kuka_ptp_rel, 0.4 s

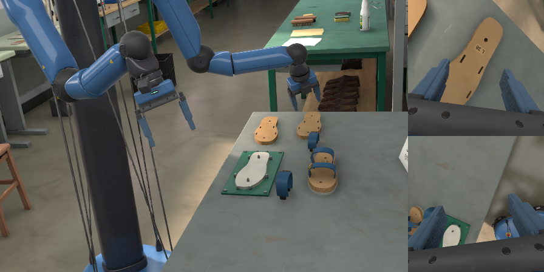R joints -24 27 93 2 -100 -140, 593 21 274, 30 17 -94, -22 -94 -24, 94. L joints 65 13 80 -24 -81 -79, 201 691 98, -28 35 -90, 30 92 26, 78. Torso joints 800. Base. Camera 1748 -392 741, -85 37 -37, 43 90 -10

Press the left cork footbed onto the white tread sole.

R: PTP_REL {A1 0.07, A2 -0.06, A3 0.11, A4 0.05, A5 -0.03, A6 -0.05}
L: PTP_REL {A1 1.18, A2 8.31, A3 -21.12, A4 -8.20, A5 8.42, A6 -16.19}
